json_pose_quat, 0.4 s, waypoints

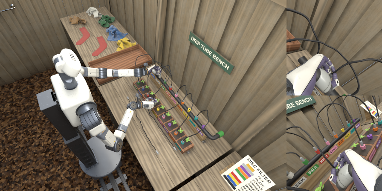R 603 -67 937, 78 51 -37, 54 -84 0, 0, tips 18 36 107, 19 55 109, 7 43 74, -10 40 66, -21 39 60. L 779 96 1018, 68 -64 -36, -67 -74 4, 0, tips 18 -36 107, 19 -55 108, 6 -43 74, -10 -40 66, -22 -39 59. Base. Camera 77 -832 2204, 29 53 -80, 87 -49 -1
{"right": {"position": [0.603, -0.067, 0.937], "rotation": [0.159, -0.793, -0.236, -0.538], "gripper": 0.000, "thumb": [0.018, 0.036, 0.107], "index": [0.019, 0.055, 0.109], "middle": [0.007, 0.043, 0.074], "ring": [-0.010, 0.040, 0.066], "little": [-0.021, 0.039, 0.060]}, "left": {"position": [0.779, 0.096, 1.018], "rotation": [0.219, 0.775, -0.285, 0.520], "gripper": 0.000, "thumb": [0.018, -0.036, 0.107], "index": [0.019, -0.055, 0.108], "middle": [0.006, -0.043, 0.074], "ring": [-0.010, -0.040, 0.066], "little": [-0.022, -0.039, 0.059]}, "base": [0.000, 0.000, 0.000]}

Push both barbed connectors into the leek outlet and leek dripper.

{"right": {"position": [0.604, -0.067, 0.929], "rotation": [0.159, -0.794, -0.236, -0.538], "thumb": [0.018, 0.036, 0.106], "index": [0.020, 0.048, 0.107], "little": [-0.021, 0.039, 0.059]}, "left": {"position": [0.780, 0.097, 1.009], "rotation": [0.220, 0.777, -0.284, 0.517], "thumb": [0.018, -0.035, 0.106], "index": [0.020, -0.049, 0.107], "middle": [0.006, -0.044, 0.074]}}
